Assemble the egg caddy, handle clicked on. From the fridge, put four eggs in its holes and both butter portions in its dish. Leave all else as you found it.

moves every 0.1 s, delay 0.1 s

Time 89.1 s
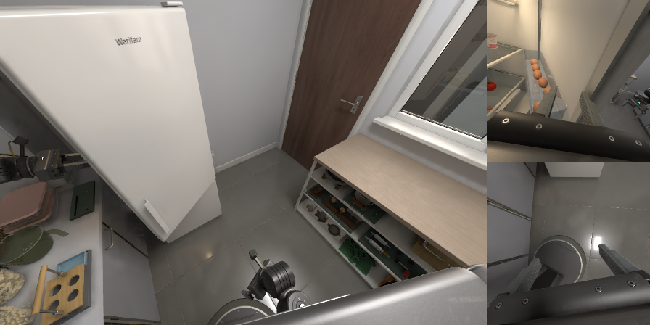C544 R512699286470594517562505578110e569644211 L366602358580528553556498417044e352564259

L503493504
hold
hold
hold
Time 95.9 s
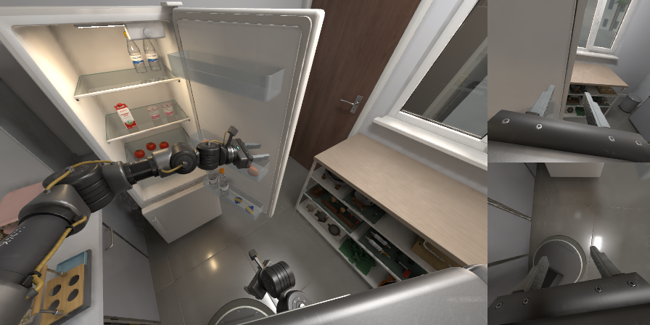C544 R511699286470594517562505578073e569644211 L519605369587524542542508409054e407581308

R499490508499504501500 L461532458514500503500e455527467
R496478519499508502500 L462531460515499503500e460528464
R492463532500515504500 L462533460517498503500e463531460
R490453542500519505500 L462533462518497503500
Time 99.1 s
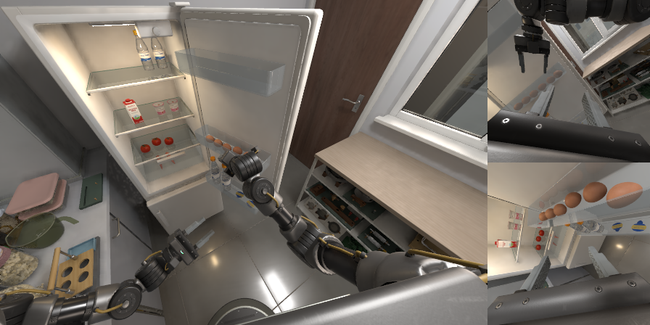C544 R484624373464563569574564480073e554636296 L470650318572490568548578461054e374620250

R500495492 B478498566
L499497492 B475498575
R498499498500499500500 B474497579
B476498575
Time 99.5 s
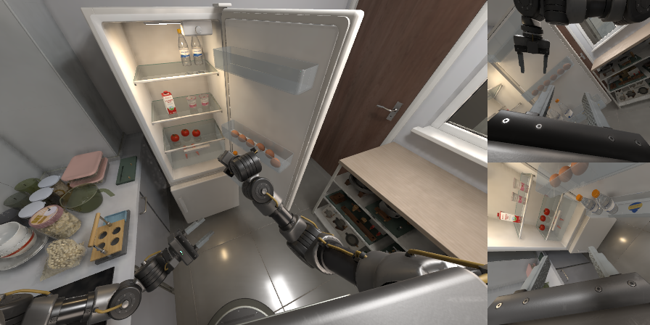C544 R484623374464562569574564480073e554636299 L469650319572489568548579461054e374620255

B478498567
B483498553
R502499499 B488498537
L501500500 B494499518
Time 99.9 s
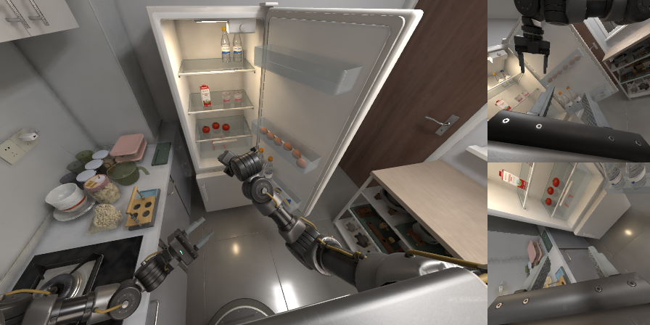C544 R484624374464563569574564481073e552636297 L469650319572489568548579461054e374620252

R502501502 L501501503
R503502504500501500500 L502501504
hold
R501499499500500500500
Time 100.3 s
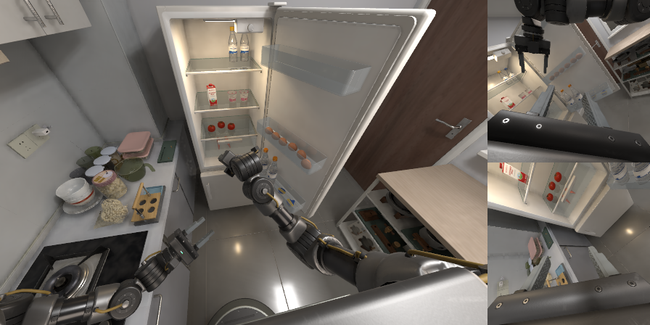C544 R484624374464563569574564480073e552636296 L469650318572490568548579461054e373620248

hold
R499499498
hold
hold
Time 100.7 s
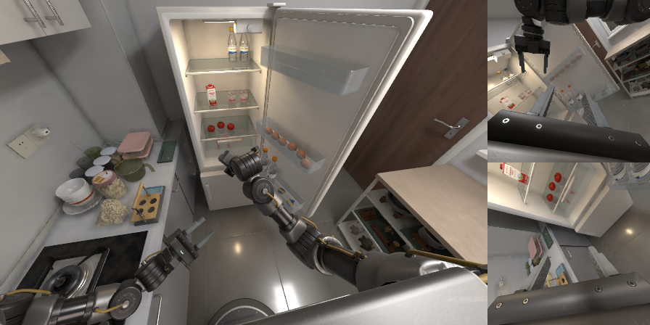C544 R484624374464563569574564480073e552636297 L470650319572489568548579461054e374620250

hold
hold
R512499506501505497500 B500500500
R526499515503510493500
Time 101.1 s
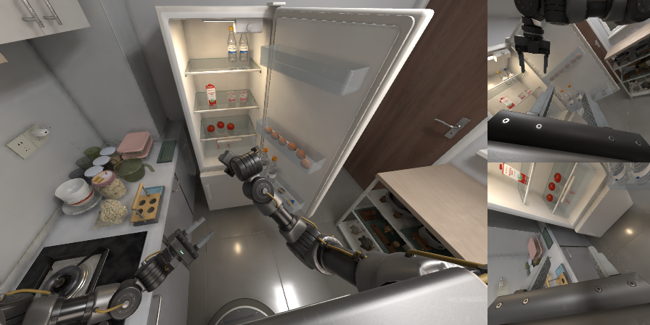C544 R484624374464563569574564480073e552636297 L469650318572489568548579461054e373620249

R547498527504515489500
R561496532504518488500
R568492532503517487500
R567490528501515487500
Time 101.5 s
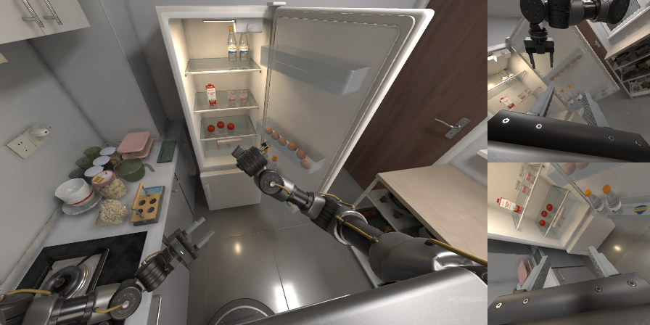C544 R504623384490562578577554467073e571623314 L469650318572490568548579461054e373620249

R566489524500513487500
R567489524499512488500
R568492523497511489500
R569494522495510490500
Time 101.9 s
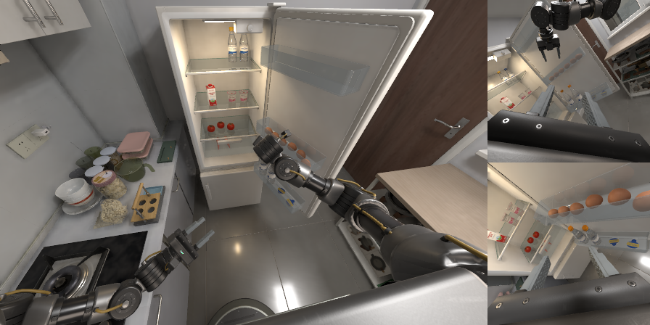C544 R531618395515562577578541453073e586614321 L470650319572489568548579461054e374620249

R569498521494510490500
R568502519492510490500
R566509518489511491500
R563514517487511493500
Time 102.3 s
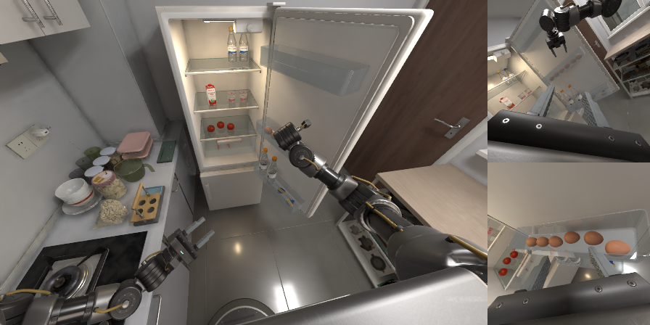C544 R558618404533565568575525439073e593612320 L469650318572489568548579461054e373620249

R552516513488510495500
R537514509491507496500
R519508504495504497500
hold
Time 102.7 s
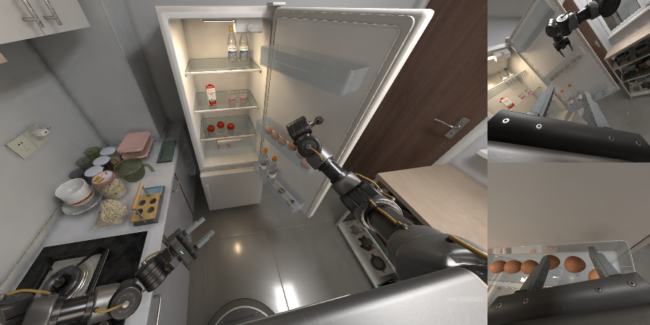C544 R578624409546572552568510428073e594611320 L469650318572490568548579461054e373620249

hold
hold
R500500500
R500503501498501502497
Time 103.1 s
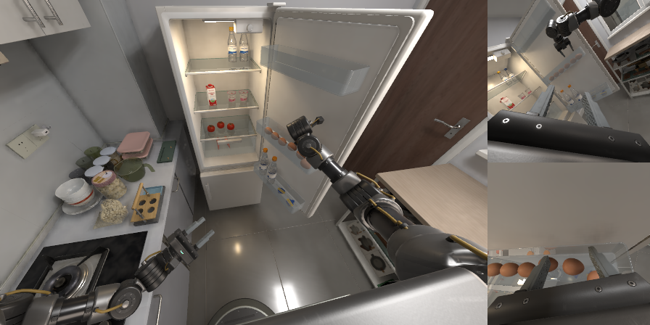C544 R578624409547572552568509427073e594610321 L469650318572489568548579461054e373620249

R499507500494503506500
R497513500488506511500
R495519499483508516497
R493521499481509517500
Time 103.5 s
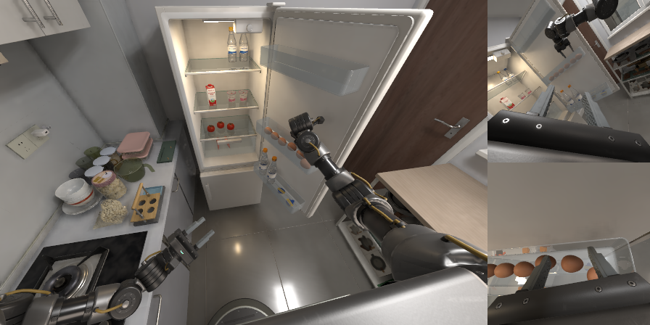C544 R578628409541582541563507422067e588611322 L469650319572489568548579461054e373620249

R493522499481508516497
R495519499487506512500
R497517498494503506500
R500515498
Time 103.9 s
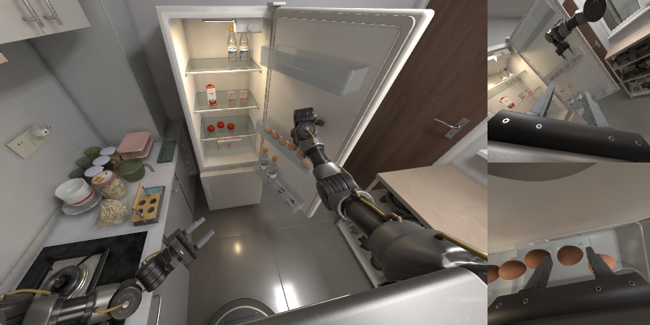C544 R576636409526595517554500416064e575608327 L469650318572489568548579461054e373620249

R500514499
R500513500
R499510501
R500506500
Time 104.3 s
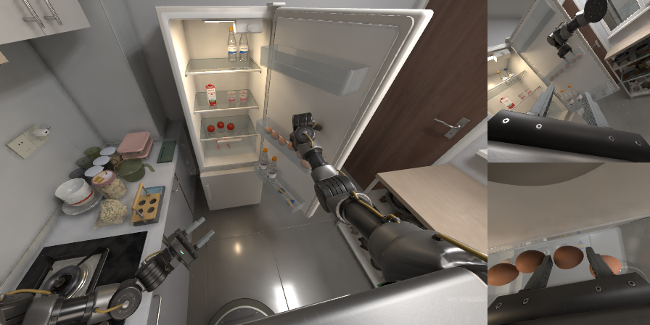C544 R575642409526595517554500416064e574609326 L469650318572489568548579461054e373620249

R500502500
hold
hold
hold
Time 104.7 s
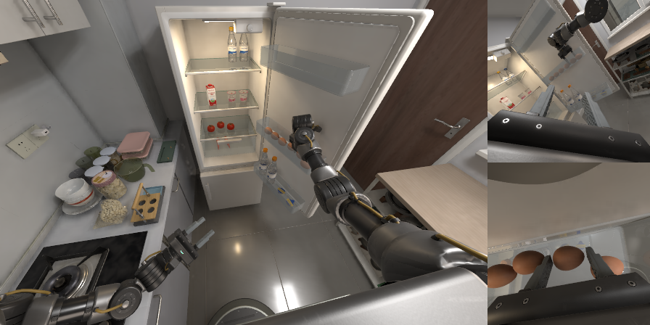C544 R575643409526595517554500416064e574610326 L469650318572489568548579461054e373620249

R500500500500500500497
hold
hold
R500500500500500500497
hold
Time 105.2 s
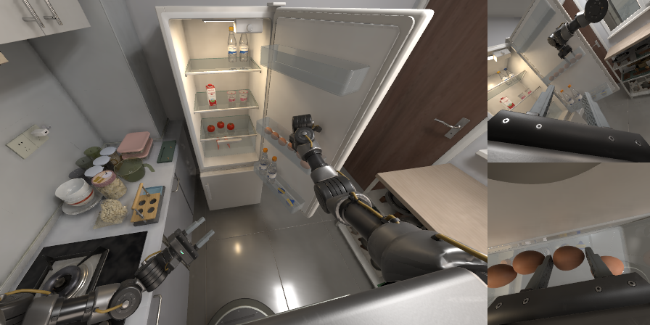C544 R575643409526595517554500416058e574610326 L469650318572489568548579461054e373620249

R500499500500500500497
hold
R500500500500500500497
R500500500
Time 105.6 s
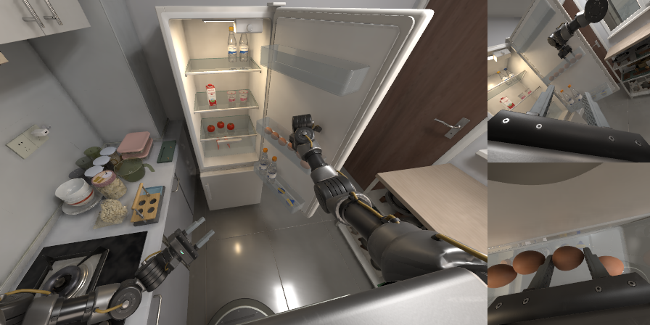C544 R575643409526595517554500416055e574610326 L469650318572489568548579461054e373620249

R500500500500500500497
R500499500
R500494500 L501499500497497502500
R500487499 L503497501494493505500
R500478499501500499500 L504494501491489508500
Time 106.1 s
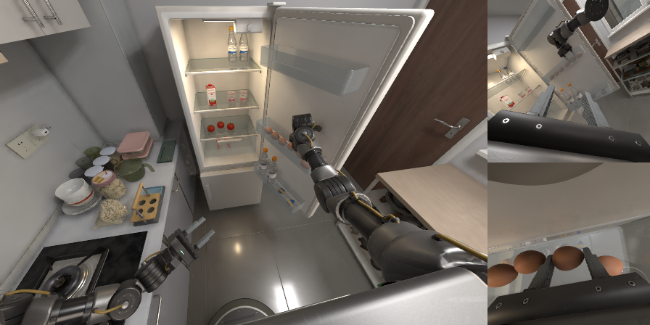C544 R575642409526595517554500416055e574610326 L470650318571493570548578460054e373620249

R500472499502500497500 L505493500489487511500
R498465500507500488500 L504494499489489510500
R494463499513498480500 L504495499491492508500
R481468499517491484500
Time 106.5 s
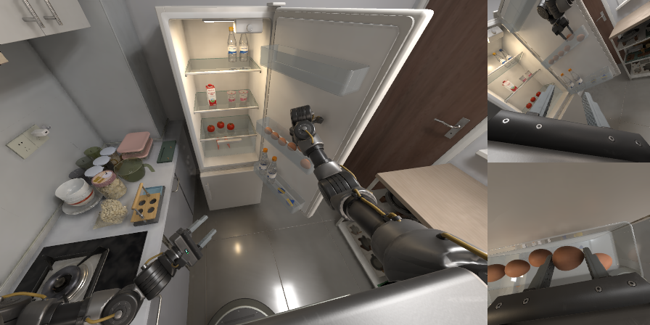C544 R575630409536590523554500416055e577607327 L471647319559512580544578456054e373620248

R468474497517483493500
R455479493516476500500
R449483488515473501500 L500500499500500500500
R444487482514471501500
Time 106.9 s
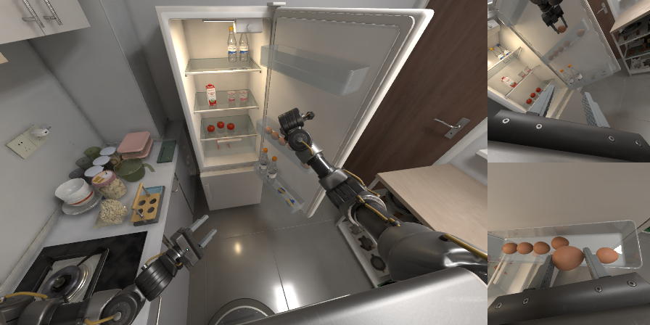C544 R560619406534578553574513434055e584610323 L472647319557515581543578455054e374620248

R443491476513471501500
R442496469511471501500
R442501463509471500500
R445505459507472498500
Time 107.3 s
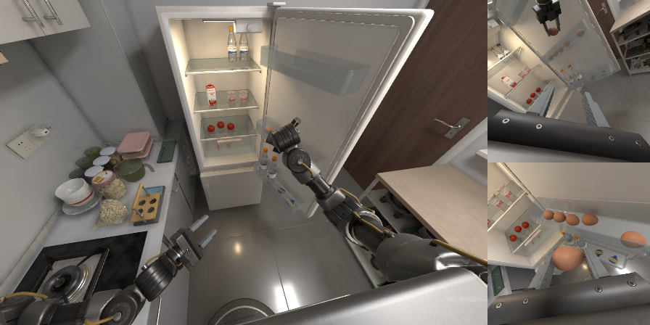C544 R537616395507567574593522471055e582622314 L472647319557515581543578455054e374621248

R446509456506473498500
R449512454505475498500
R451516452505476497500
R454519451504476496500
